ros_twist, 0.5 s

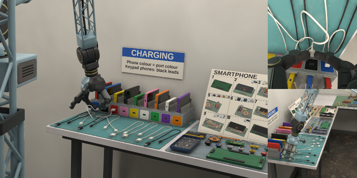R 766 -193 42, 24 -14 -96, 29 95 -7, 8, tips 0 -17 159, 30 126 155, 0 14 161, -30 126 156. Camera -938 -542 495, 97 10 -20, 12 -99 5

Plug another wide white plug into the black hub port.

twist: {linear: {x: 0.056, y: -0.013, z: -0.015}, angular: {x: 0.00, y: 0.02, z: 0.00}}
gripper: {position: 0.000}
thumb: {thumb_x: 0.000, thumb_y: 0.000, thumb_z: 0.000}
index: {index_x: 0.000, index_y: 0.000, index_z: 0.000}
middle: {middle_x: 0.000, middle_y: 0.000, middle_z: 0.000}
ring: {ring_x: 0.000, ring_y: 0.000, ring_z: 0.000}
